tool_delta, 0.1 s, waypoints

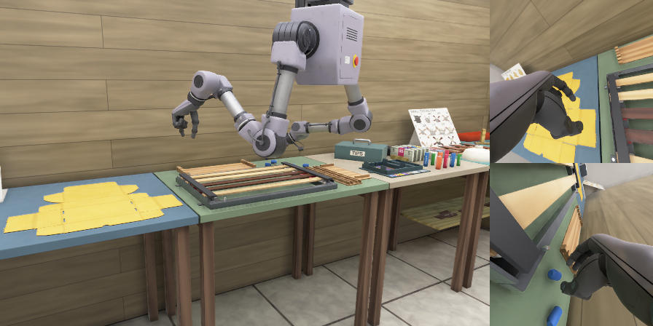R 140 406 1926, -31 78 54, -92 -11 -38, 32, tips 15 23 124, 23 70 125, 5 70 125, -11 40 66, -27 38 60. L -219 202 1381, 0 100 0, 84 0 -54, 26, tips 15 -18 124, 23 -75 125, 5 -43 74, -11 -40 66, -27 -38 59. Base. Camera 462, 0 22 98, 100 0 0

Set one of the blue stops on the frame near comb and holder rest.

R505498502484493469501t500499500i500499500m500500500r500500499l500500499 L500500500500500500501t500500500i500500500m500500500r500500500l500500500 B500500500
